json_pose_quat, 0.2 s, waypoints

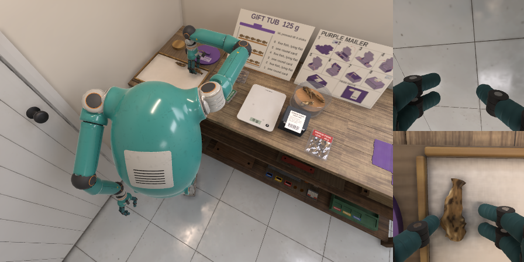R 513 -147 800, -5 -12 -99, -92 39 0, 43, tips 0 -30 146, 12 30 147, -12 29 146. L -250 251 340, -30 -11 -95, 77 -61 -17, 39, tips 0 29 146, 12 -28 146, -12 -28 146. Base. Camera -454 -212 1678, 51 4 -86, 4 -100 -3
{"right": {"position": [0.513, -0.147, 0.800], "rotation": [0.056, 0.553, -0.831, 0.035], "gripper": 0.043, "thumb": [0.000, -0.030, 0.146], "index": [0.012, 0.030, 0.147], "middle": [-0.012, 0.029, 0.146]}, "left": {"position": [-0.250, 0.251, 0.340], "rotation": [0.017, -0.882, -0.442, 0.163], "gripper": 0.039, "thumb": [0.000, 0.029, 0.146], "index": [0.012, -0.028, 0.146], "middle": [-0.012, -0.028, 0.146]}, "base": [0.000, 0.000, 0.000]}

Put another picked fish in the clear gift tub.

{"right": {"position": [0.511, -0.146, 0.793], "rotation": [0.056, 0.553, -0.831, 0.034]}, "left": {"gripper": 0.040, "thumb": [0.000, 0.028, 0.145]}}
